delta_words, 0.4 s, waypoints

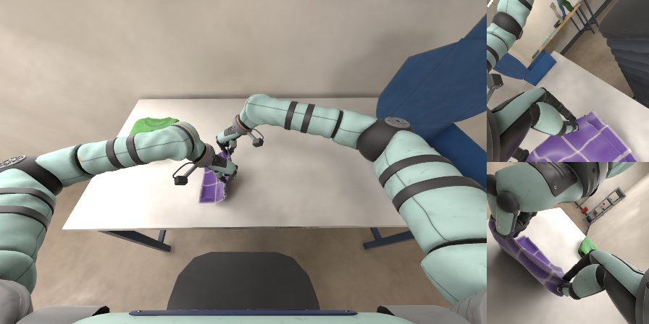R -56 455 364, -1 100 0, -100 -1 2, 0, tips 13 30 105, 14 42 105, 5 38 53. L -49 455 247, 1 100 0, -100 1 -4, 0, tips 11 -31 105, 14 -43 105, 5 -38 53. Base. Head 0 48. Camera 566, 0 82 58, 100 0 0

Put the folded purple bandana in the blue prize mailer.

R right 31 up 140 near 3 cw 4 tipright 1t503526488i506475486m500500500 L right 21 up 140 near 4 cw 2 open 1t504474488i505525486m500500500 B500500500
